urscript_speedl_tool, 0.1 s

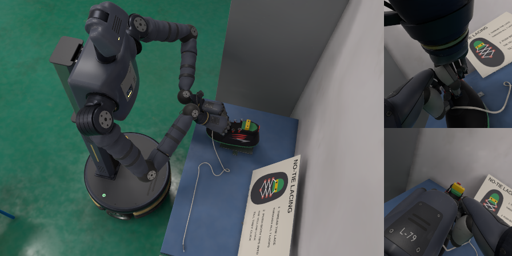R 198 1529 854, 26 96 11, 95 -24 -21, 0, tips 17 39 107, 19 53 109, 7 43 74, -10 40 66, -21 39 60. L 205 1527 875, 57 76 -31, -74 64 20, 0, tips 17 -39 106, 19 -54 108, 7 -45 63, -10 -42 56, -22 -42 51. Base. Camera 1637, 3 87 49, 100 -4 0

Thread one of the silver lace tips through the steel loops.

speedl(in_tool([0.000, 0.000, 0.000, 0.00, 0.00, 0.00]), a=5) # right
rq_move(255) # right
set_thumb([0.005, 0.010, -0.008]) # right
set_index([0.005, -0.015, -0.008]) # right
set_middle([0.001, -0.004, -0.013]) # right
set_ring([0.000, 0.001, -0.015]) # right
set_little([-0.001, 0.000, -0.010]) # right
speedl(in_tool([0.000, 0.000, 0.000, 0.00, 0.00, 0.00]), a=5) # left
rq_move(255) # left
set_thumb([0.000, 0.000, 0.000]) # left
set_index([0.000, 0.000, 0.000]) # left
set_middle([0.000, 0.000, 0.000]) # left
set_ring([0.000, 0.000, 0.000]) # left
set_little([0.000, 0.000, 0.000]) # left
set_base([0.000, 0.000, 0.00])
